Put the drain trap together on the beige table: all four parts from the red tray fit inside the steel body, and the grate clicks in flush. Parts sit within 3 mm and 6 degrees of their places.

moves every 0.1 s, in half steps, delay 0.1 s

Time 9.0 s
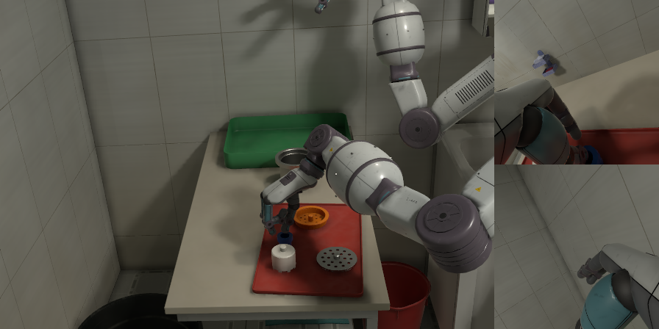C528 R534602703417542464450472582119t521486652i530630654m506630655e612690655 L502720579491600496592510538003t522459653i524425655m508446593e583669488

L498520499
hold
L500506500
hold
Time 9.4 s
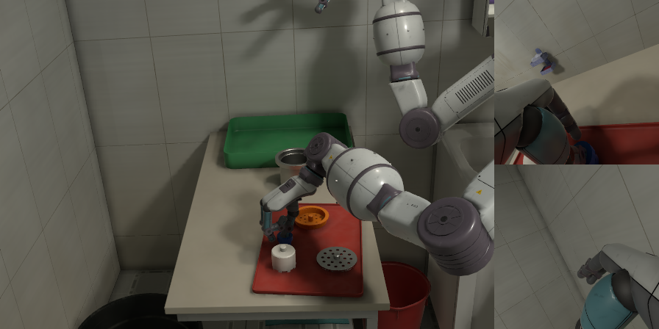C528 R534602703417542463450472582119t521486652i530630654m506630655e612690655 L502724579491599496592510538003t522459653i524425655m508446593e584670488

hold
hold
Li501504500
L500500500
Li501505500
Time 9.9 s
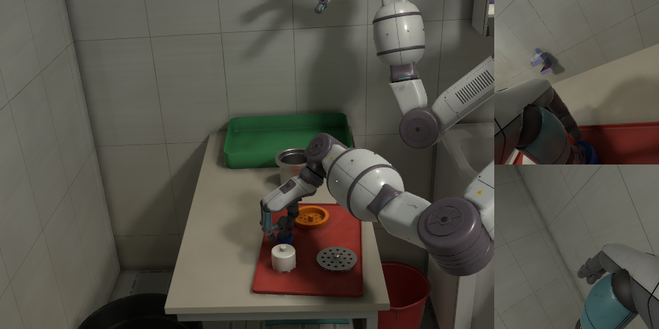C528 R534602703417542463450472582119t521486652i530630654m506630655e612690655 L502724579491599496592510539001t522458653i524428655m508446593e584670488

Li500505500
Li500505500
Li500505500
Lt500497499i501502499m500500499
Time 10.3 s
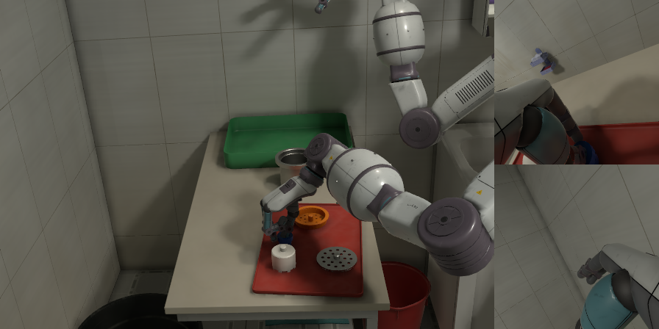C528 R534602703417542463450472582119t521486652i530630654m506630655e612690655 L502724579491599496592510539000t522459653i525432656m508446593e584670488

Lt500493498i501505497m500500497
Lt501488497i502508496m500501496
Lt501490497m500500496
Li501509497m500500496
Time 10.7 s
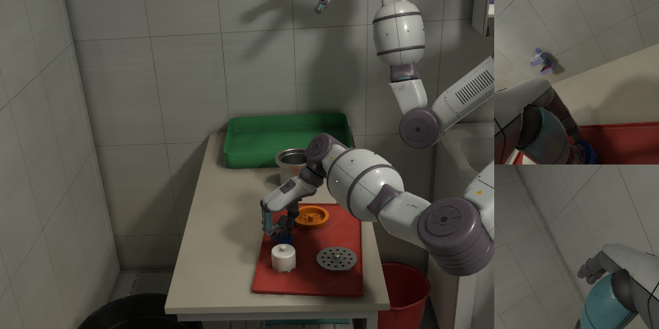C528 R534602703417542463450472582119t521486652i530630654m506630655e612690655 L502724579491599496592510539000t522456652i525432654m508446590e584670488

Lt501492498m500500496
Lm500500496
Lm500500496
hold
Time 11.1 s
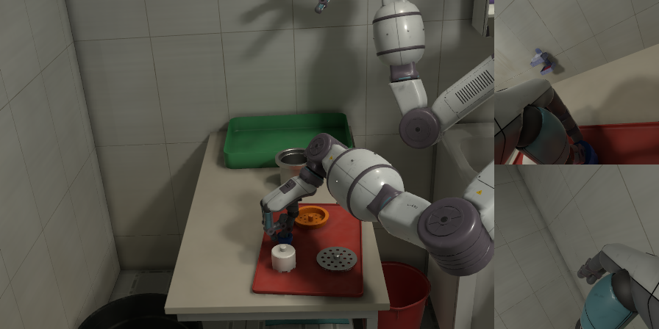C528 R534602703417542463450472582119t521486652i530630654m506630655e612690655 L502724579491599496592510539000t522456653i525433654m508446585e584670488

L500492500m500500496
L500482500
L501460502500502500500m500500497
L502440509500504500500m500499498e487476496
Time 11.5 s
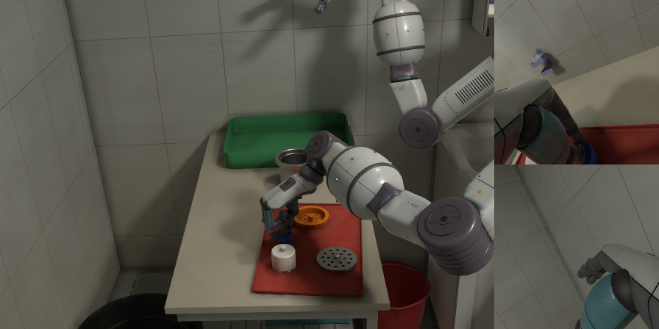C528 R534602703417542463450472582119t521486652i530630654m506630655e612690655 L502720579490599496592510538000t522456653i525433654m509446581e584669487

L503422524501508502500e479468500
L508414544501516502500
L513422567499524504500
L515432584499528504500
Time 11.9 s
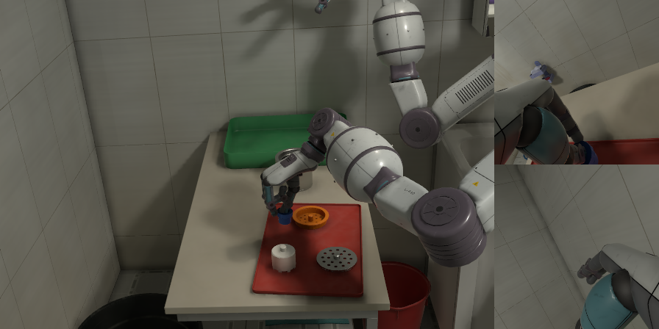C528 R534602703417542463450472582119t521486652i530630654m506630655e612690655 L504704588488599498595512528000t521456653i525433654m508445580e579663489

L517450595499528504500e473484542
L518462599501528504500e474486546
L519472604500530506500e476492551
L521482604500530506500t502491497m500499499e479498554
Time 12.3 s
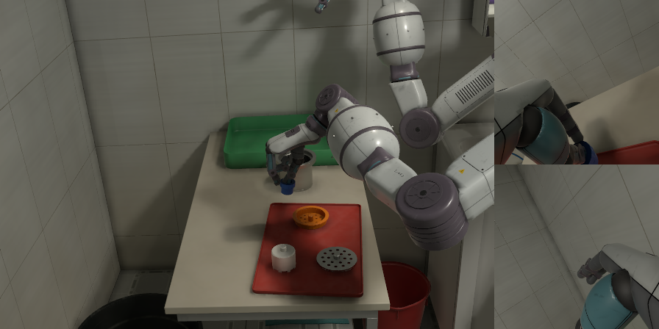C528 R534602703417542464450472582119t521486652i530630654m506630655e612690655 L508695611484599500599516505000t521456653i525433654m508445580e574661499

L520488606500528506500e481498557
L518490606503528505500e483498557
L520496606503530505500e487500559
L520498606503530505500e489502559
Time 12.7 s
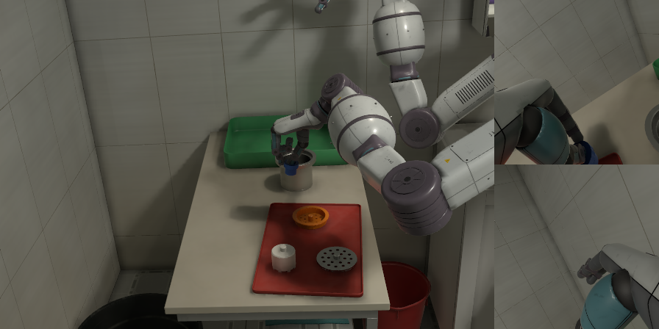C528 R534602703417542464450472582119t521486652i530630654m506630655e612690655 L511693630481598503597519488000t521456652i525433654m508444579e570660512

L522502607500530506500e490500562
L520504606500530506500e492500562
L519506604503526505500e493500565
L518506599503520503500e496502568
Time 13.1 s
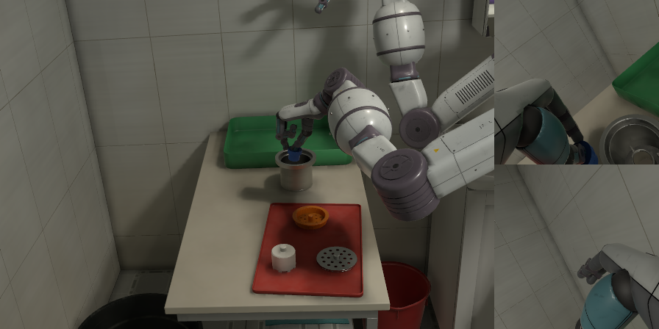C528 R534602703417542464450472582119t521486652i530630654m506630655e612690655 L515694652478597507592523468000t521456652i525433654m508444579e568660525

L515510582e499506560
L510514557502506501500
L506514529
hold
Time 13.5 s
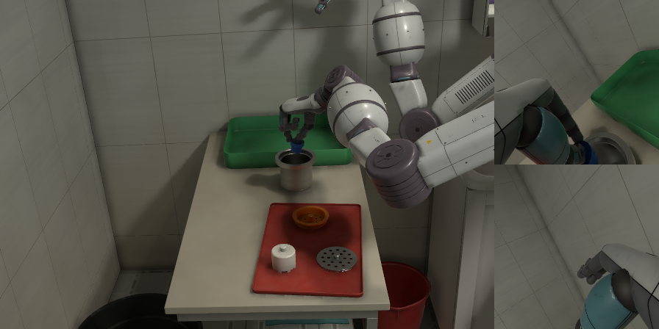C528 R534602703417542464450473582119t521486652i530630654m506630655e612691655 L518696665478597509590523463000t521456652i525433654m508444579e568661536

hold
hold
L498524501501500502500
L496546501
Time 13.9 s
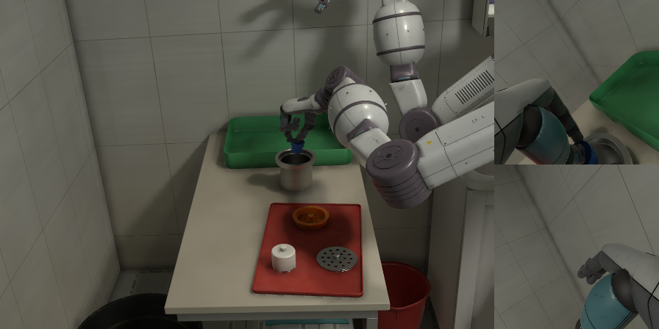C528 R534602703417542464450472582119t521486652i530630654m506630655e612690655 L518697665477597510590525464000t521456652i525433654m508444579e568662536

L496570499501500502500e515528498
L496572499e515528498
L500568500e516526501
L502556501e514524502
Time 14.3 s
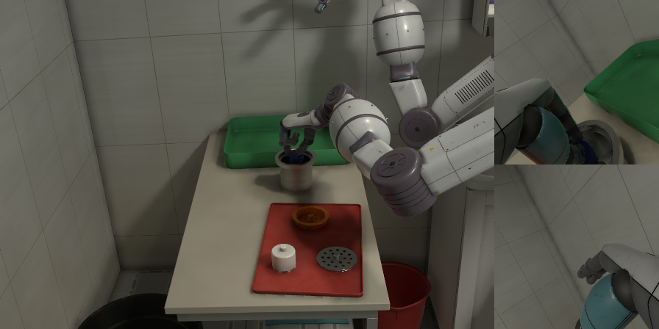C528 R534602703417542463450473582119t521486652i530630654m506630655e612690655 L517712665477597510590525464000t521456652i525433654m508444579e572668535

L500536500
L500526500
L500520500
L500518500
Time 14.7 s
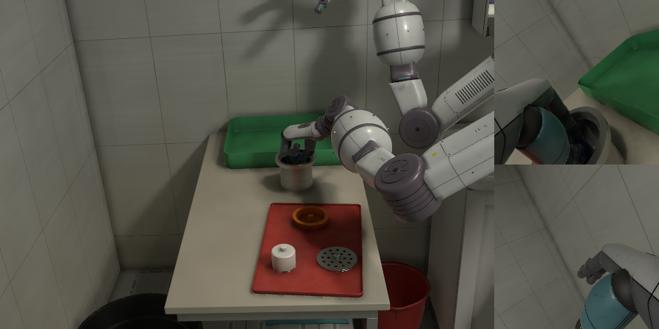C528 R534602703417542463450472582119t521486652i530630654m506630655e612690655 L517718665476597510590526464000t521456652i525433654m508444579e573670536

L500514500
L500506500499500502500
hold
hold
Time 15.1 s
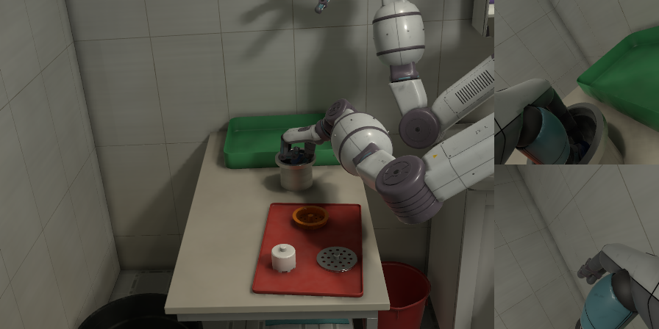C528 R534602703417542463450472582119t521486652i530630654m506630655e612690655 L517720665476597510589526464000t521456652i525433654m508444579e574671536

Lt502493498i501506498
Lt501498499i500502499
Lt500501500i500499500
hold
Lt500501500i500499500
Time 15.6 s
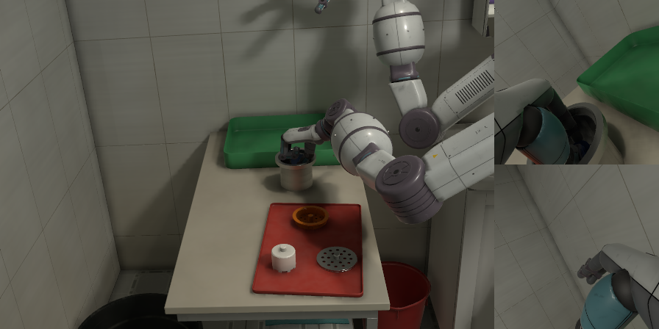C528 R534602703417542463450472582119t521486652i530630654m506630655e612690655 L517720665476597510590526464000t521457652i525431655m508444579e574671536

Lt500502500
hold
L500498500
L500496500
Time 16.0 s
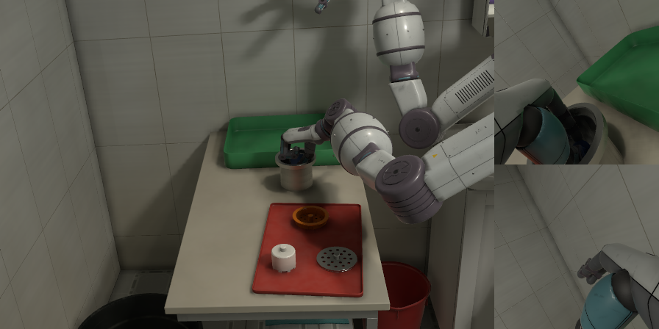C528 R534602703417542463450472582119t521486652i530630654m506630655e612690655 L517719665476597510590526464000t521458652i525431655m508444579e574671536

hold
hold
Li499496500m500499504
Lm500502508
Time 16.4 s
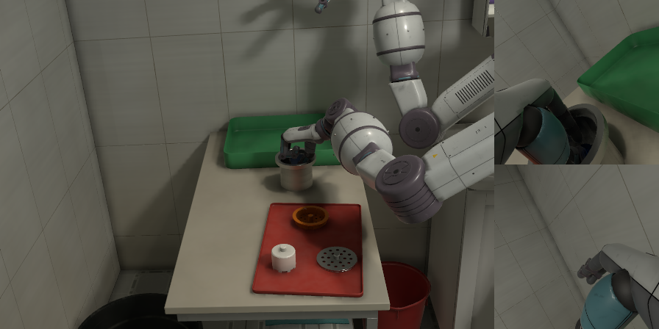C528 R534602703417542463450472582119t521486652i530630654m506630655e612690655 L517719665476597510589526464001t521459652i525431654m508444579e574671536

L499498502t500501501i499494501m500504508
L502486501t500504501i499493501m500502508
L502470499i499494500m500498504
L505452497i499494500m500498504e487478496
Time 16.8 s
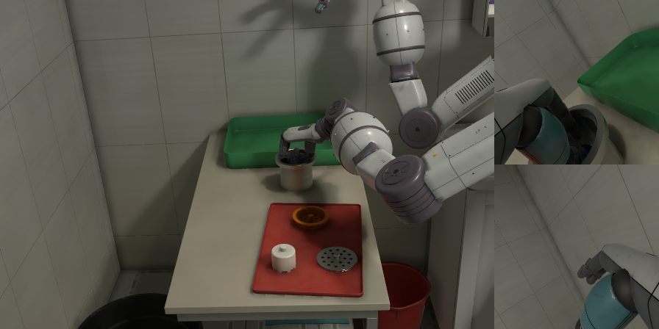C528 R534602703417542463450472582119t521486652i530630654m506630655e612690655 L517717666476596510589526464005t521461653i524424655m509447588e573670536

L504442495i500497500m500500503e483472493
L502444480i500499500m500500502e485474479
L498456458501498498500m500501502e491482460
L495470427501494496500e496488436
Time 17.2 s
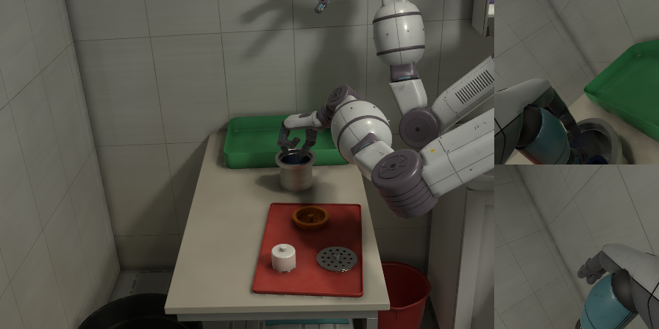C528 R534602703417542463450472582119t521486652i530630654m506630655e612690655 L518706663475596510589527464010t521463653i523420655m509445592e571665531

L489478405502490494500e501492421
L487486392502486492500e507496412
L485490389503482490500e511496414
L487494390503480490500e515496417
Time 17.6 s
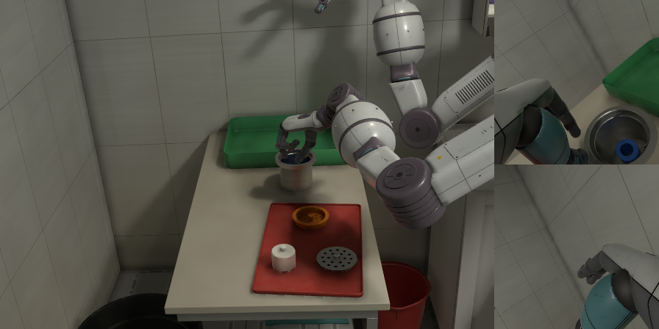C528 R534602703417542463450472582119t521486652i530630654m506630655e612690655 L516702643478597510593524472009t521463653i523420655m509446593e572664514

L485496389503480490500e518494418
L485498389501480490500e520492418
L486496387503480490500e522490419
L488502388503480489500e524490420
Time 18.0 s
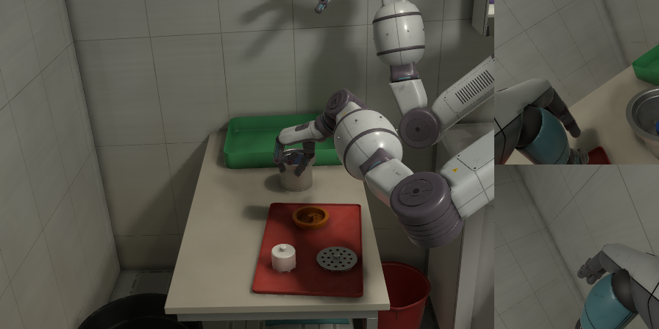C528 R534602703417542463450472582119t521486652i530630654m506630655e612690655 L513701621483598510597518485009t521463653i523420655m509446593e576663496

L486502387503482490500e528488421
L483498389503482490500e529484425
L485498389503480490500e530482428
L487504390501480490500e531484430
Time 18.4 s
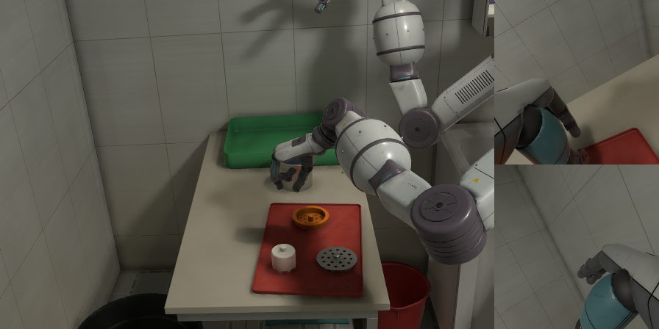C528 R534602703417542463450472582119t521486652i530630654m506630655e612690655 L510701595489599511599511501009t521463653i523420655m509446593e582660480

L485502389503480490500e533480431
L485504389503482490500e535478431
L485506389503482490500e537478434
L488512394502486492500e537478438
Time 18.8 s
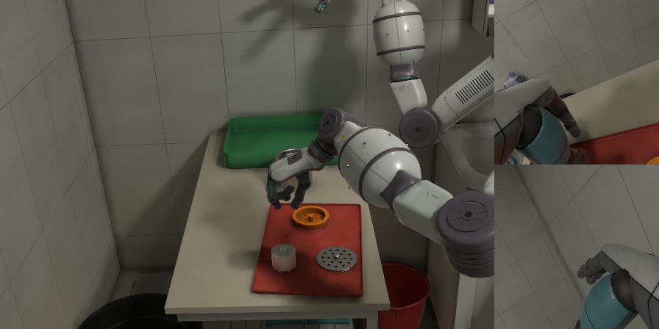C528 R534602703417542463450472582119t521486652i530630654m506630655e612690655 L508701575493599512599505513009t521463653i523420655m509446593e590656465

L488512402502488494500e538478443
L491518426
L493520452
L498516479
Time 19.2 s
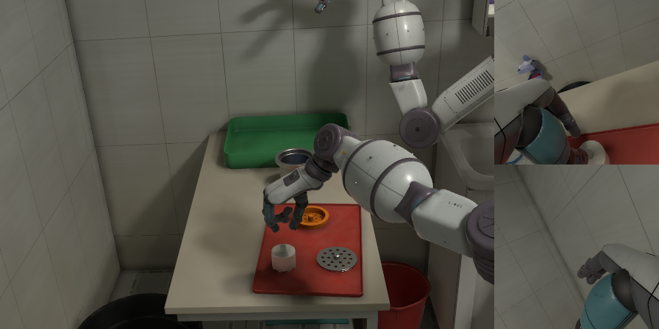C528 R534602703417542463450472582119t521486652i530630654m506630655e612690655 L506705557496599513598501520009t521463653i523420655m509446593e596653456

hold
hold
hold
L497520510
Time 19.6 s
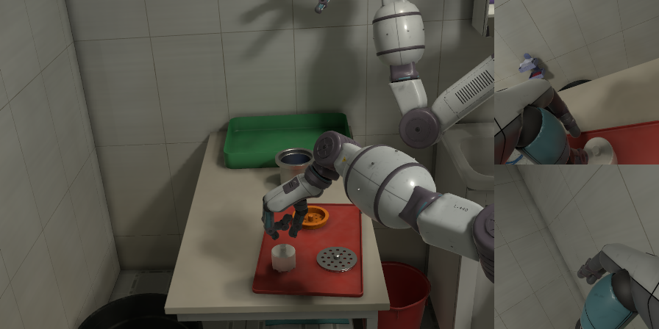C528 R534602703417542463450472582119t521486652i530630654m506630655e612690655 L505706555496599513598502520009t521463653i523420655m509446593e597653456

L494540519
L496554522
L495548515
L498536508
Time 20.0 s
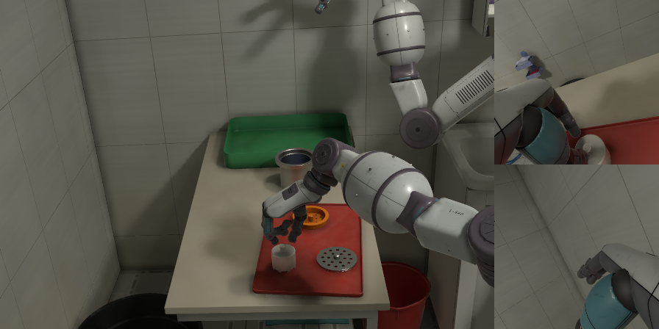C528 R534602703417542463450472582119t521486652i530630654m506630655e612690655 L505714559496599513598501520009t521463653i523420655m509446593e596658459

L499524502
L500512500
hold
hold
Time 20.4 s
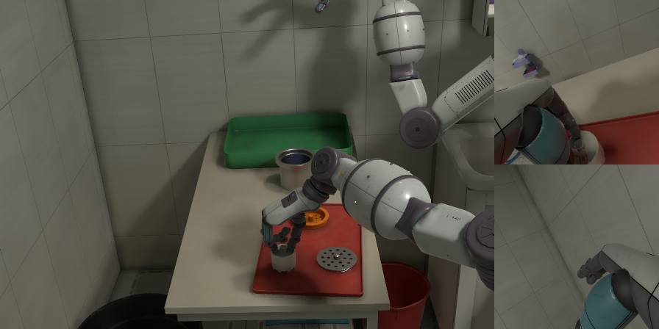C528 R535602703417542463450472582119t521486652i530630654m506630655e612690655 L504717559496599513598501520009t521462653i523420655m509446593e596659460

hold
Lt501499500i500502500
L500504500t501495500i501505500
L500502500
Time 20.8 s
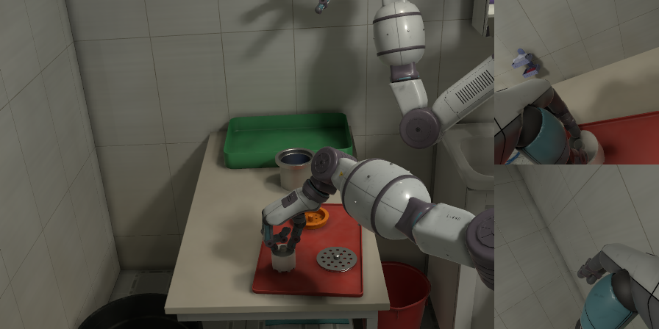C528 R534602703417542463450472582119t521486652i530630654m506630655e612690655 L504717559496599513598501520008t521462653i523421655m509446593e596659460

Li500505500
Lt500495500i499500500
Lt500495500
L500502500t500498499i500503499
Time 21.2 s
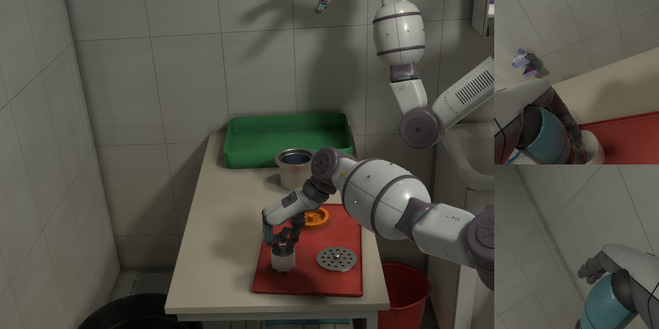C528 R534602703417542463450472582119t521486652i530630654m506630655e612690655 L504717559496599513598501520003t521458654i524424655m509446593e596659460

Lt500497498i501508498m500500498
Lt501495498i502511497m500501496
Li501509498
Li501507498m500500496
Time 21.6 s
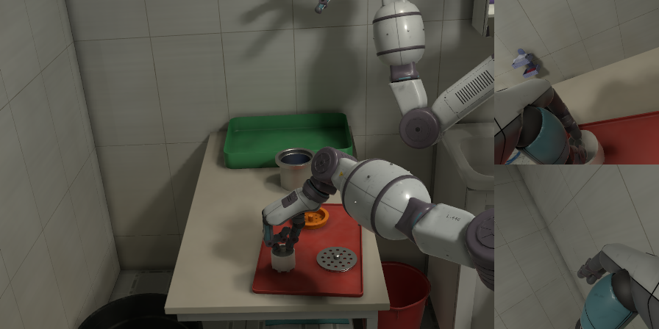C528 R534602703417542463450472582119t521486652i530630654m506630655e612690655 L504717559496599513598501520001t521458653i524427655m509447590e596659460

Lm500500496
Lm500500496
L500498500m500500496
L500490500
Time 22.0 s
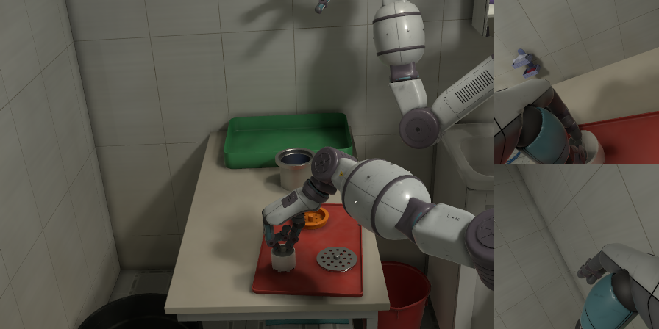C528 R534602703417542463450472582119t521486652i530630654m506630655e612690655 L504717559496599513598502520001t521458653i524427655m509446586e596659460

L500476500t501493498m500500496
L501454504
L502434515m500500496
L505422539500504500500
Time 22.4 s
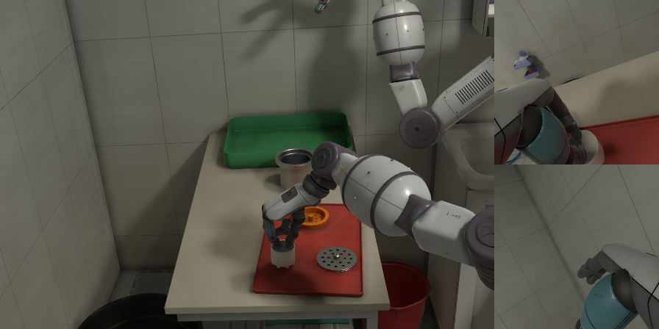C528 R534602703417542463450472582119t521486652i530630654m506630655e612690655 L504711560496599513598502520001t521458653i524427655m509446582e595657460

L508418563500508500500e461482532
L510430584498510499500m500498499e452488548
L512444598498510499500e450496562
L514460607501510498500e451506573
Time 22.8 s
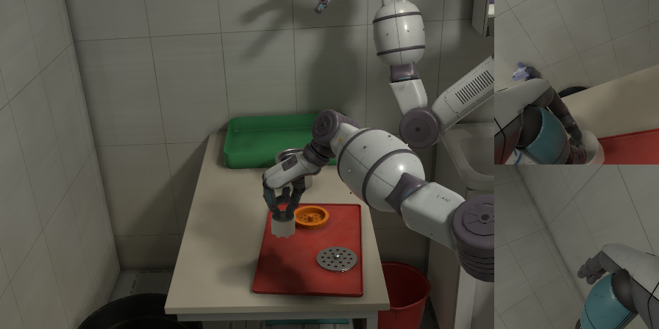C528 R534602703417542464450472582119t521486652i530630654m506630655e612690655 L507694576496599512599502514002t521458653i524427655m509445579e586655469

L515468609501510498500e452506577
L515478609500512500500e454508582
L517482611500512500500e458508585
L516488613500510500500e463508589
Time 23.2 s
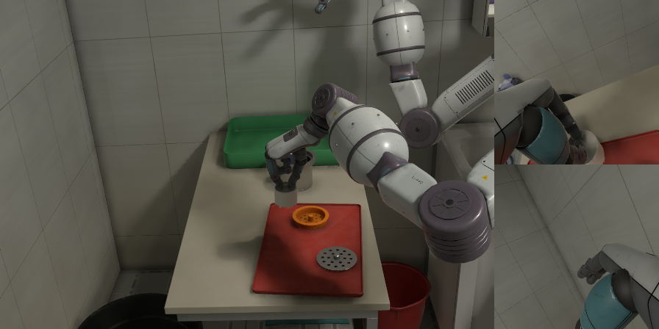C528 R534602703417542464450472582119t521486652i530630654m506630655e612690655 L510689599498599513600501506002t521458653i524427655m509444579e577657486

L516490615500510500500e467508590
L516494613500512500500e470508591
L517500611500512500500e473508590
L516500613501510502500e477504591
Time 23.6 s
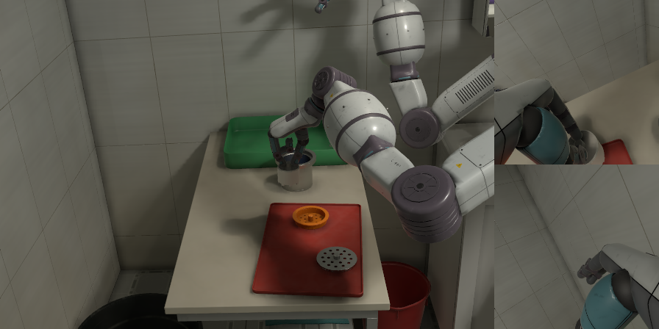C528 R534602703417542464450472582119t521486652i530630654m506630655e612691655 L513688619499599512600501499002t521458653i524427655m509444579e570658505

L516498613501510502500e481502592
L518502614502512501500e484500593
L517504611500510500500e488500595
L515504609501508502500e493500594
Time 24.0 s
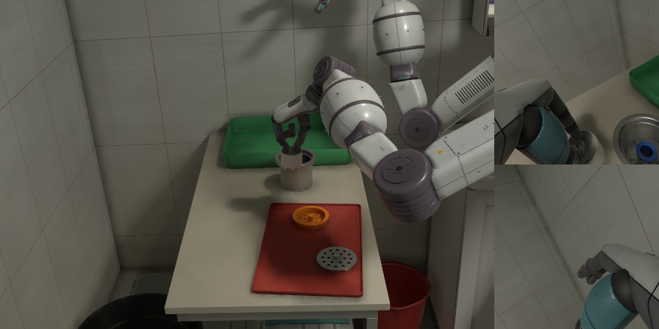C528 R534602703417542464450472582119t521486652i530630654m506630655e612690655 L517688643500599513600501491002t521458653i524427655m509444579e567658525

L515506603501506502500e496500589
L512514579e500502569
L507514552
L503508524
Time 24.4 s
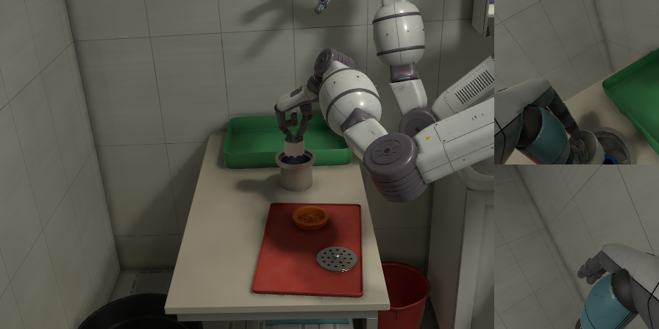C528 R534602703417542464450473582119t521486652i530630654m506630655e612690655 L519690662500599512599502488002t521458653i524427655m509444579e567658540

hold
hold
L500500500
L499504502
